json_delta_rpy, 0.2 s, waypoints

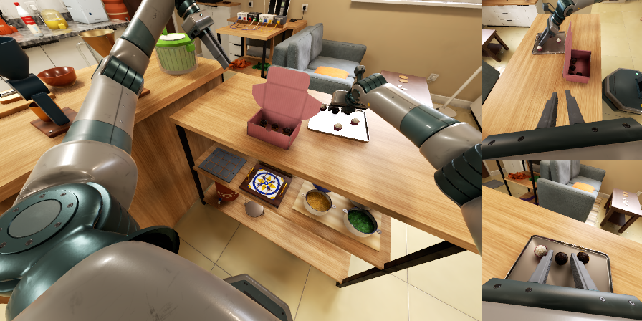R 942 60 25, 69 24 -68, 33 -94 0, 44. L 679 470 214, 20 -58 -79, -94 -33 0, 20. Base. Camera 123 46 442, 57 37 -74, 54 -84 0

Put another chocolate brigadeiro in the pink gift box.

{"right": {"position": {"x": 0.0, "y": 0.7, "z": -0.1}, "rotation": {"roll": 0.1, "pitch": -0.1, "yaw": 0.0}}, "left": {"position": {"x": -0.1, "y": 0.0, "z": 0.0}}, "base": {"forward": 0.0, "left": -0.1, "turn_left": 0.0}}
